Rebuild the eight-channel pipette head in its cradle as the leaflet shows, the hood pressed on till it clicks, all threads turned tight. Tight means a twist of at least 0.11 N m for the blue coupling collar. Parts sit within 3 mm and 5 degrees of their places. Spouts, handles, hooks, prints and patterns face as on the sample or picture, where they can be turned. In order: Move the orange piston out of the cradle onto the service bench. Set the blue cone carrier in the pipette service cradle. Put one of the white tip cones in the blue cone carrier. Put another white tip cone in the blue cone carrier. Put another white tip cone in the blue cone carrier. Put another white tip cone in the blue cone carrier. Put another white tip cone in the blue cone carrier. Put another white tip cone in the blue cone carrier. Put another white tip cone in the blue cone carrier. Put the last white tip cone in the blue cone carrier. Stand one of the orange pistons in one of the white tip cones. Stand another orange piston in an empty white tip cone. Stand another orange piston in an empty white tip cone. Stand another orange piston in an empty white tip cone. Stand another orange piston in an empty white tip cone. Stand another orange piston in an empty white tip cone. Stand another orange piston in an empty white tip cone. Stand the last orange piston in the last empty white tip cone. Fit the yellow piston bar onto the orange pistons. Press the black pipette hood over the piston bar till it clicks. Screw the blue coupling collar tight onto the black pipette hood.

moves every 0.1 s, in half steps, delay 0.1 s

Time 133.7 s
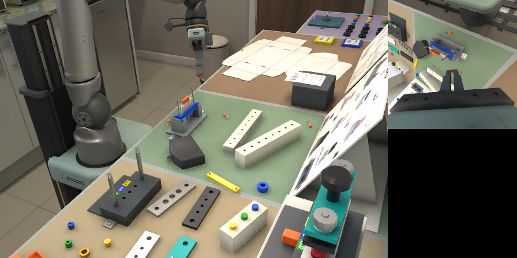C532 R497620522500588453503547588006e418543514

R492490488499476530500
R492492486499478528500
R492492486499478528500
R492492486499478528500
R492492486499478528500
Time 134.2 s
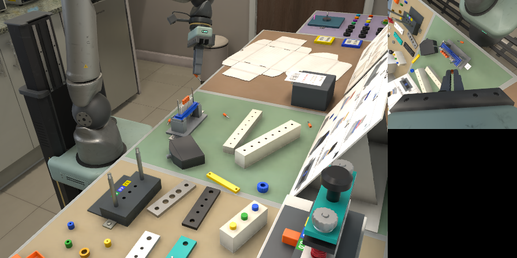C532 R495617518486586451470544585006e423544513

R492494486499476528500
R492494486501476528500
R492494486499478530500
R492496486499478530500
R494498486499476528500
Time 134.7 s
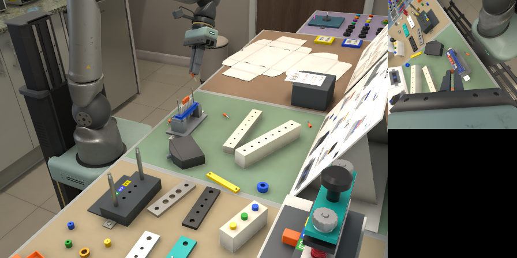C532 R493615514475580446442532575006e427544511

R492498486499476528500
R492504486499478528500
R492508486499478528500
R494514486501478528500
R494524486501478528500
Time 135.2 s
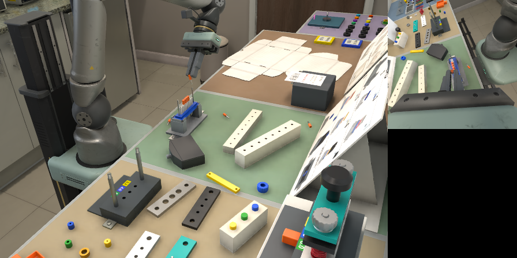C532 R491616510467572439420514559006e432545510

R496534490498484520500
R498538496500490510500
R500530498
R500518498
R500508500500500500500
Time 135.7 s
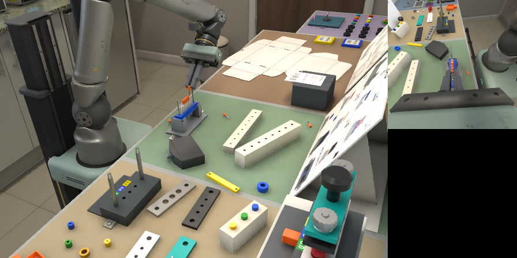C532 R490624508464566434412500548006e438546509

R500502500
hold
hold
R498504500
R498508500
R500510502500500502500
